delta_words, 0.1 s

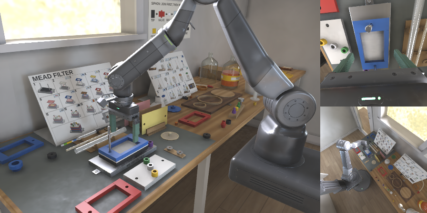R -121 424 815, -1 100 0, -78 0 63, 106. Base. Camera 522, 1 36 93, 100 -3 0

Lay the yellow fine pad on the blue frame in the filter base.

R right 6 up 56 away 14 cw 1 close 40 B500500500
